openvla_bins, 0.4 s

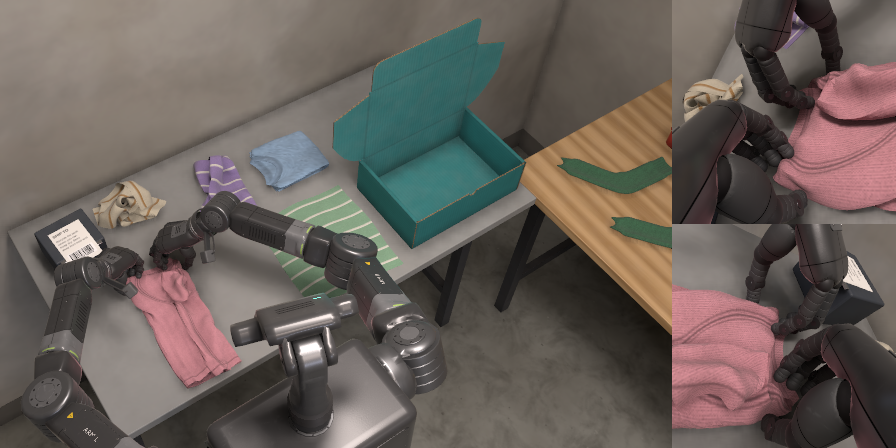R -371 93 1843, -12 59 80, -99 -8 -9, 31, tips 15 24 124, 21 70 125, 4 70 125, -13 70 122, -28 73 109. L -463 131 1811, 0 53 85, -35 79 -50, 31, tips 15 -23 124, 21 -70 125, 4 -70 125, -13 -70 122, -28 -73 109. Base. Camera 1560, 3 -60 -80

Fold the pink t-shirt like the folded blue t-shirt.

128 128 128 128 128 128 48 128 133 128 128 121 128 128 123 128 128 121 128 128 120 128 128 128 128 128 128 128 48 128 123 128 128 134 128 128 135 128 128 135 128 128 135 128 128 128 128
